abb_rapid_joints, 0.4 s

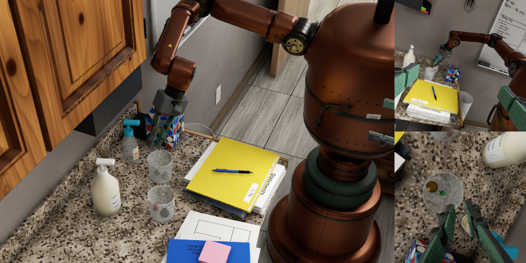R joints -2 104 -2 101 -97 61 -34, 514 -589 141, 34 -24 -91, 71 -57 41, 20. L joints 37 32 2 112 -64 79 -35, 442 63 397, -12 -99 -7, -99 11 8, 138. Torso joints 314. Camera 1582 31 1192, -71 -31 -63, -41 91 1
T_ROB_R: MoveAbsJ [-1.8,104.5,-2.1,100.9,-97.2,60.9,-34.3], vmax, fine, tool0;
T_ROB_R: g_MoveTo 20.5;
T_ROB_L: MoveAbsJ [37.3,31.8,2.1,112.0,-63.7,79.3,-35.3], vmax, fine, tool0;
T_ROB_L: g_MoveTo 138.0;
Set_torso [314.5];

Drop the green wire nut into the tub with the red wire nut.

T_ROB_R: MoveAbsJ [18.5,95.1,-13.4,95.9,-99.5,76.8,-54.9], vmax, fine, tool0;
